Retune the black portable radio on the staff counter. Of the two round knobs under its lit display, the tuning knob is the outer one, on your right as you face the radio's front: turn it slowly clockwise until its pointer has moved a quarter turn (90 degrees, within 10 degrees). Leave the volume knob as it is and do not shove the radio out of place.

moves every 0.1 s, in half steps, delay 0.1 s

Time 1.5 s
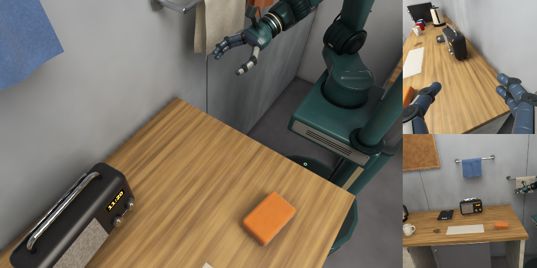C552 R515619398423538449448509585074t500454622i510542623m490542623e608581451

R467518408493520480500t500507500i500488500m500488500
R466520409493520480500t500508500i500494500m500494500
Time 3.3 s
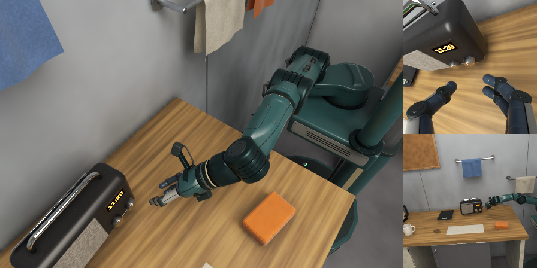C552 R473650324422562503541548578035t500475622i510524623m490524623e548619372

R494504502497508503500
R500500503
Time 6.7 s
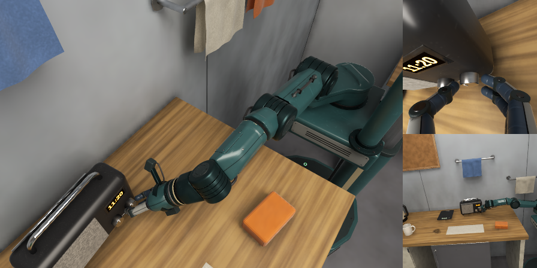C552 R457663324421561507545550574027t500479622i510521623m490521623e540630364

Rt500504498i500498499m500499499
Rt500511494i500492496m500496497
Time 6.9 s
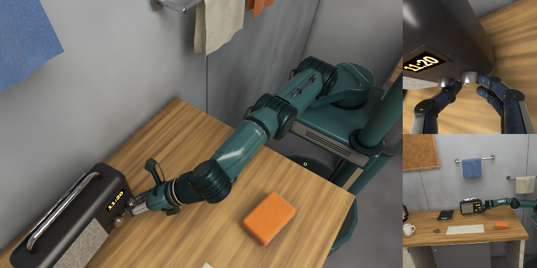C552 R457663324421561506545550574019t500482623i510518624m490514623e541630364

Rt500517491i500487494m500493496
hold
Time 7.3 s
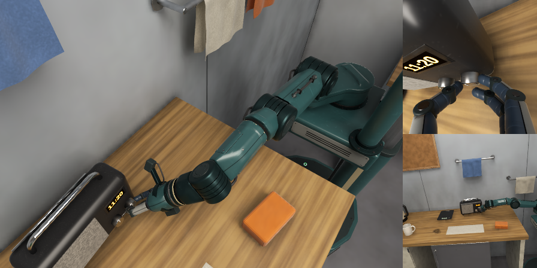C552 R457663324421561506545550574015t500484621i510517623m490508620e540630364

R502502509486500509500t500516494i500483494m500497499
R499502508482500510500t500514494m500498500
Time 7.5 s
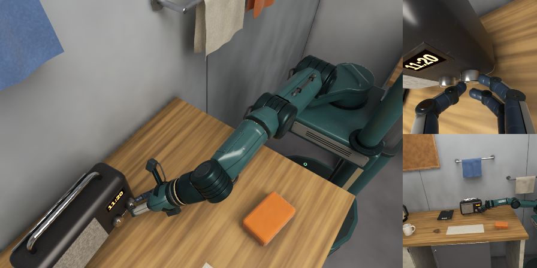C552 R457663324420560504544553573007t500489620i510517623m490504618e541630366

R499502508481500511500m500498500e499524524
R499502508478502511500t500514493
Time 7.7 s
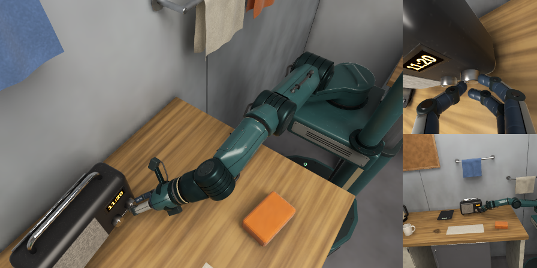C552 R457663324418557500541559569007t500489620i510517623m490503618e541631369

R499502508476502512500t500515493i500483495
R499504508476500512500
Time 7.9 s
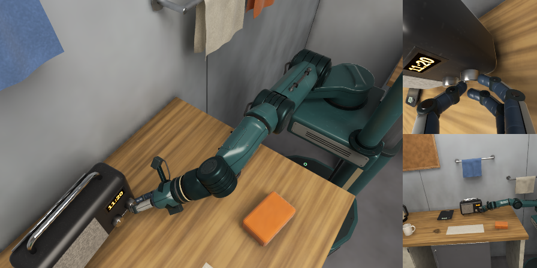C552 R458663324415553496539566564006t500489620i510517623m490502618e541633372

R499504508477500514500
R498504510477502514500
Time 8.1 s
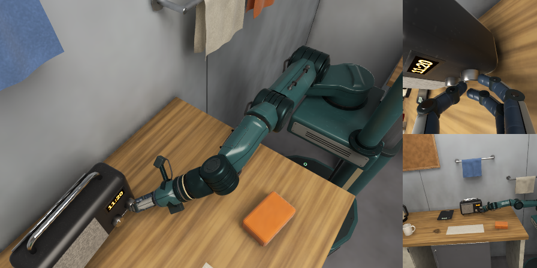C552 R458663324413548492535573559006t500489620i510517623m490501618e542636375

R498504510476502512500e505522522
R498504510476502512500e505516519
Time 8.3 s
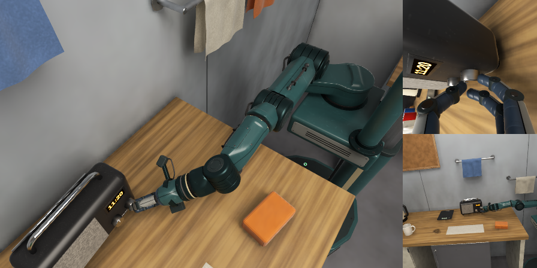C552 R458663324410543488531580552006t500489621i510516623m490501618e543640378

R498504510476502512500e504522515
R498504507476500512500e503528513
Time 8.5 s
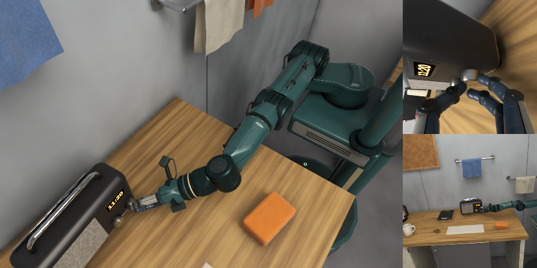C552 R458663324408537485527585545006t500489621i510516623m490501618e544641380

R496504508476500512500e503526516
R496504508476502512500e502526509
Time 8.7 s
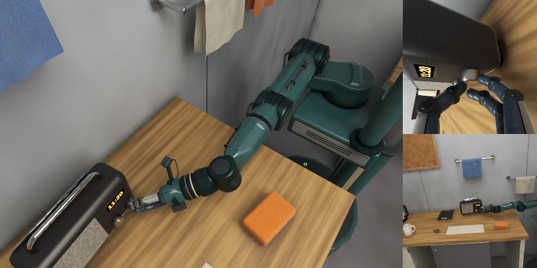C552 R458663324407531482522590538006t500489621i510516624m490501618e545644382

R496504508479502512500t500516492i500482493m500498500e502522509
R496504508481502511500
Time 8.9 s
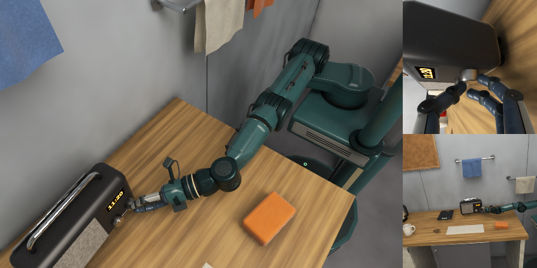C552 R458663324405524479518594530006t500489621i510516624m490501618e546647383

R498504507484500508500e500520503
R498504507488500505500t500516492
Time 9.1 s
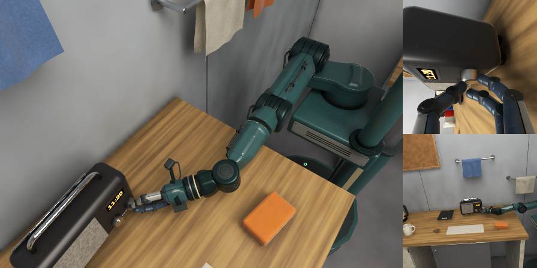C552 R458664324404518478513596523005t500489621i510516624m490500618e546649384

Rt500509496i500488496m500506502
Rt500496500i500499499m500517505
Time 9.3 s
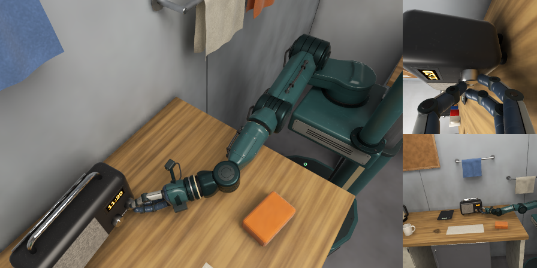C552 R458664324404515477511598519005t500489621i510516624m490500618e546650385

Rt500487501i500508500m500523505
R497500505t500486501i500509500m500520503
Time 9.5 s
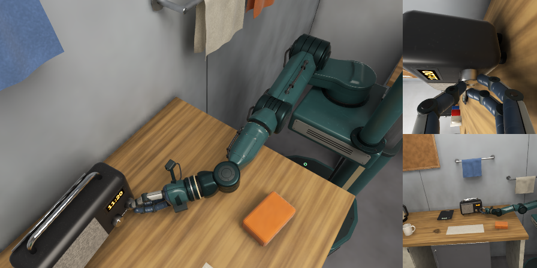C552 R458664325404515477511598518009t500488621i510516623m490505620e546651385

Rt500485501i500509500
Rt500489500i500504499
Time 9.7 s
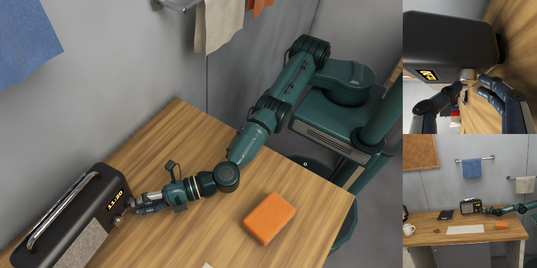C552 R457664325404515477511598518026t500480622i510521623m490519623e546651385

Rt500497500i500501500
Rt500502500
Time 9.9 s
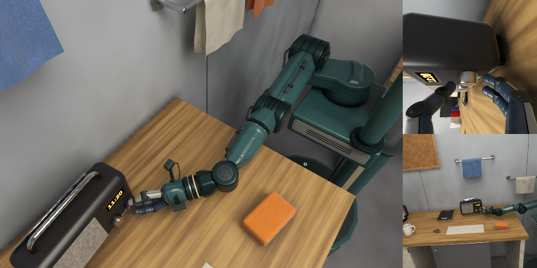C552 R457664325404515477511598518038t500472622i510525623m490524623e546650385

R503498500507500496500e494474492
R503496500516500492500e491452486
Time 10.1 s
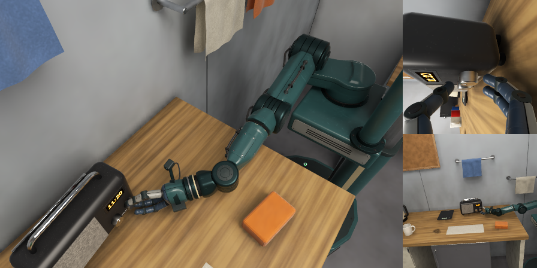C552 R457664325404515477511598518039t500472622i510525623m490525623e546650385

R501494502524500485500
R501494502528500484500
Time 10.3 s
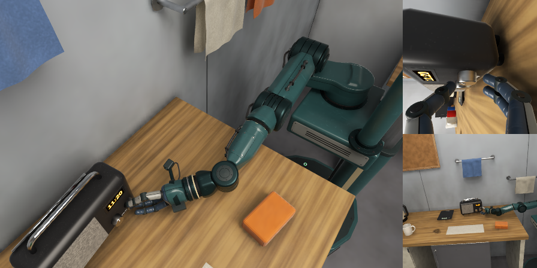C552 R457664325404520478514596524037t500474622i510525623m490525623e546645384

R503496500530500483500
R503496500530500483500
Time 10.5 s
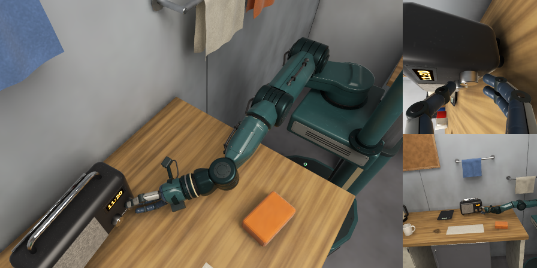C552 R457664325406528481520592534036t500474622i510524623m490525623e545639382

R501496502530500483500
R501494502530500483500
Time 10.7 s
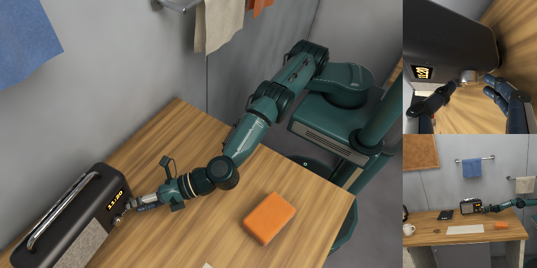C552 R457664325408536484526586544036t500474622i510524623m490525623e544633380

R503494500530502483500
R503496500530502483500
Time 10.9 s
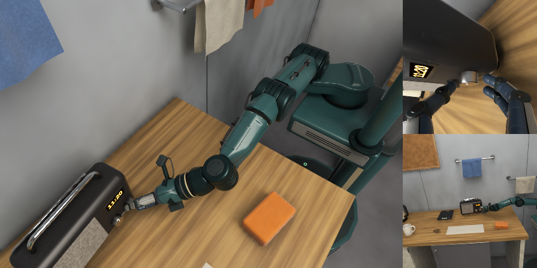C552 R457664325411544489532578553036t500474622i510524623m490525623e543628377

R503496500530500483500
R503496500530500483500
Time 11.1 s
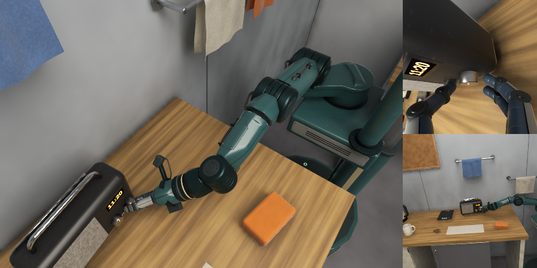C552 R457664325414551495537570561036t500474622i510524623m490525623e542624372

R503496500526500484500
R503496500521500488500
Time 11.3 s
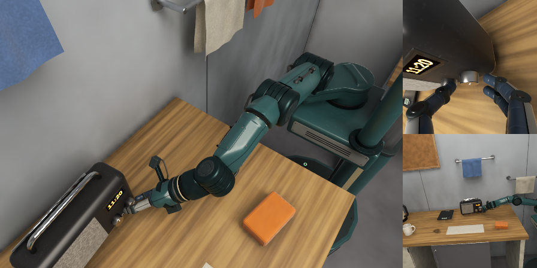C552 R457663325418557501542559569036t500474622i510524623m490525623e541623368

R503498503
hold
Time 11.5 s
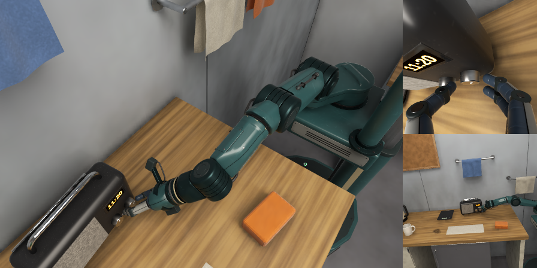C552 R457663324421561505545551573036t500474622i510524623m490525623e541624364

R502498506500500500500
hold
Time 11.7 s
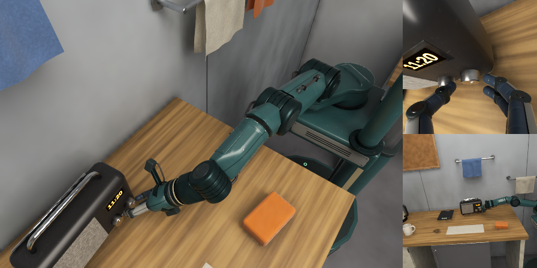C552 R457663324421561506545550574036t500474622i510524623m490525623e541624364

hold
R502500506i500499500
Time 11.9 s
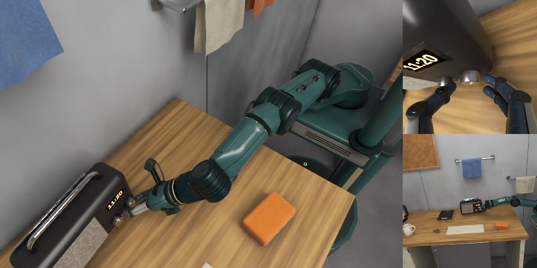C552 R457663324421562506545550574036t500474622i510524623m490525623e541624364

R499500508501498502500t500504499i500496499m500497499
Rt500503500i500496500m500497500
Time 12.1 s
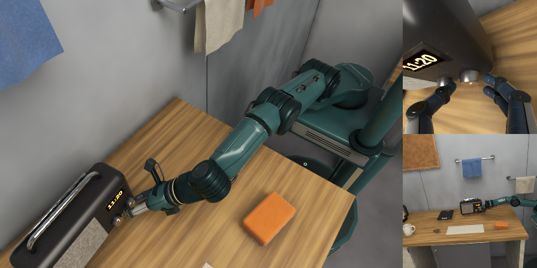C552 R457663325421561506545550574036t500474622i510524623m490525623e541624364

Rt500511500i500489500m500489500
Rt500511500i500488500m500489500
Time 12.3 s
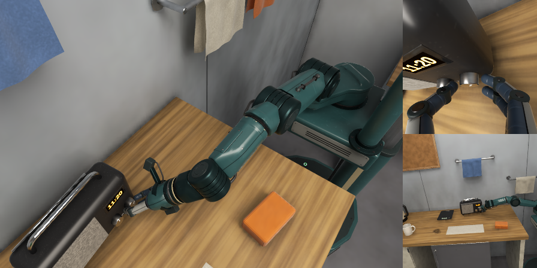C552 R456663325421561506544550575031t500477622i510521623m490523623e541624364

Rt500511500m500489500
Rt500503498i500497498m500500499
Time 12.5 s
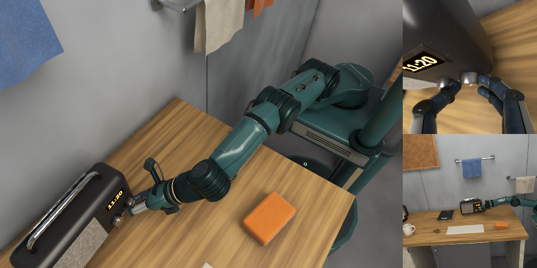C552 R456663325421561506544550575021t500481623i510517624m490515623e541624364

Rt500509496i500491496m500498498
Rt500516492i500486494m500493496
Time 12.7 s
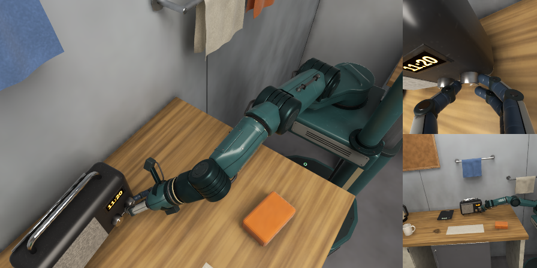C552 R456663325421561506544550575020t500481623i510518624m490514622e541624364

Rt500517492i500486494
R504500505497500503500t500519492i500483494m500491497
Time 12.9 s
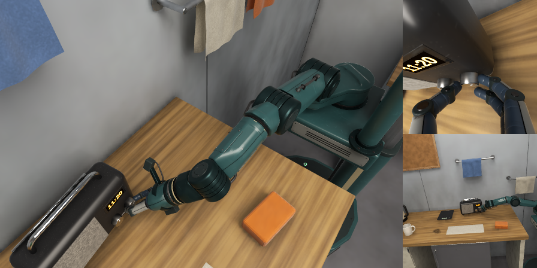C552 R456663325421561506544550575017t500482622i510517623m490510620e541624364

R505500506491500505500
R505500506485500507500m500497499
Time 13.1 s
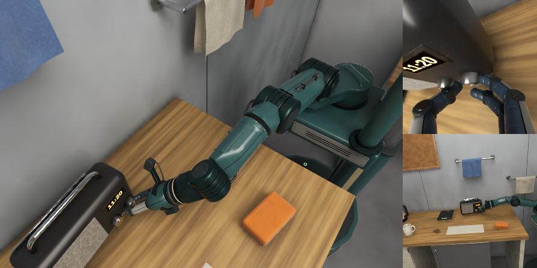C552 R456663325420560505543552574014t500483621i510517623m490505619e541624365

R505500506484500508500
R504502507481500511500
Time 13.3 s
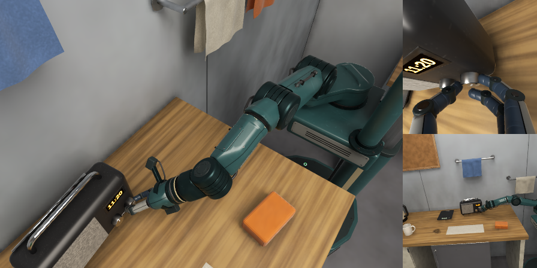C552 R456663325418558501542557571013t500483621i510517623m490504618e541623367

R504502507477500514500
R504502507477500514500
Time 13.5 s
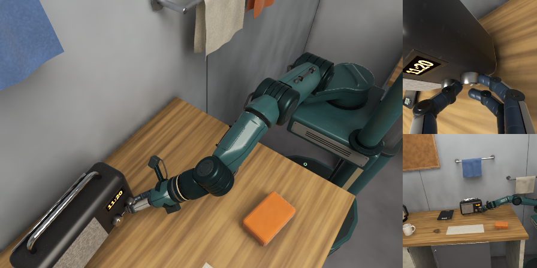C552 R456663325416554497539564566013t500483621i510517623m490504618e541622370

R505502506477500514500
R505502506476500512500
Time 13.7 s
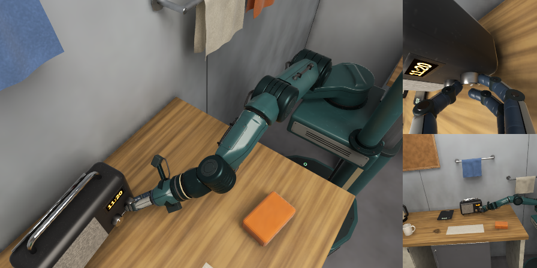C552 R456663325413549493535572560013t500483621i510517623m490504618e542623373

R505502506476500512500
R505504506477500514500
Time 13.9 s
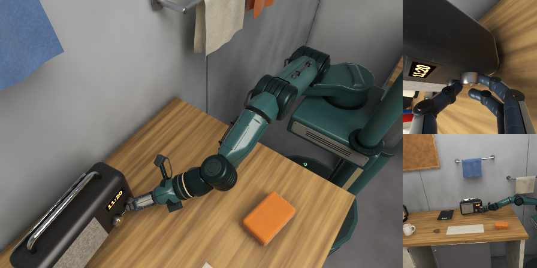C552 R456663325411544489532578554013t500483622i510517623m490504618e542625376

R505504506477500514500
R504504507478500511500e504544520
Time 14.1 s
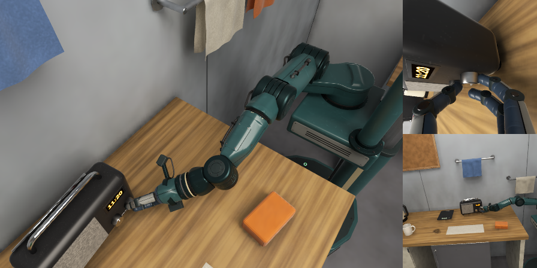C552 R456663325409538485527584547013t500483622i510517623m490504618e543628378

R504504507478500511500
R502504506477500514500
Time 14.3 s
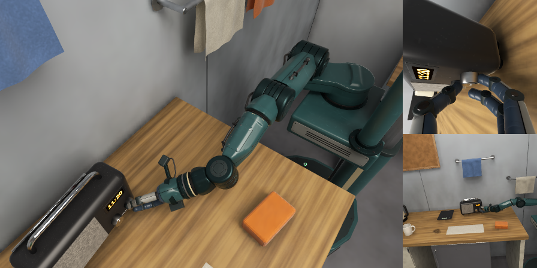C552 R457664325407533482524589540013t500483622i510517623m490504618e544632380

R502504506477500514500
R502504506479500512500
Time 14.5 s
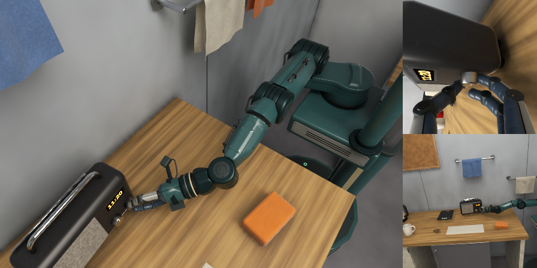C552 R457664325406526480519593532013t500483622i510517623m490504618e544637382

R502504506481500511500
R502504506486500509500
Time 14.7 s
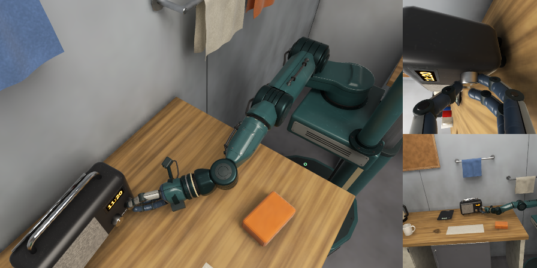C552 R457664325405520478515596525013t500483622i510517623m490504618e545641383

R502504506490500506500
hold
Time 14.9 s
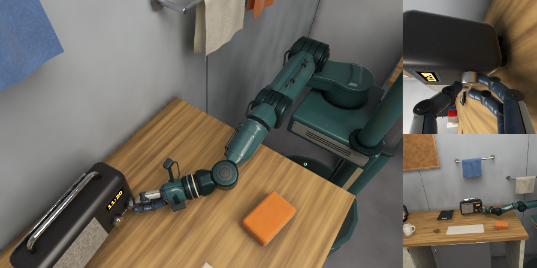C552 R457664325404516477512597520013t500483622i510517623m490504618e545645384

hold
R501498502
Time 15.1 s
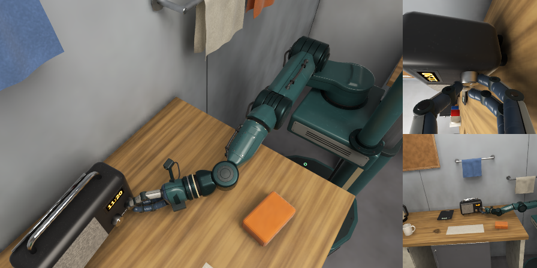C552 R457664325404515477511598519012t500483621i510516623m490504618e546646385

hold
Rt500514494i500483494m500498500
